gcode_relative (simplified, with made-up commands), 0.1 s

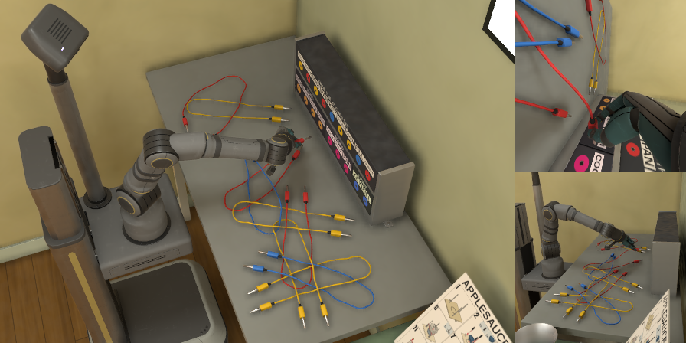R 554 3 88, 71 10 -70, -7 99 8, 2, tips 13 28 104, 14 49 105, 5 37 53. Base. Camera 5 -1241 1580, 20 61 -77, 94 -34 -2

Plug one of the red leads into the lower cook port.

G91 G1 X5.5 Y-0.8 Z-3.6 A0.0 B0.0 C0.0 S0.0
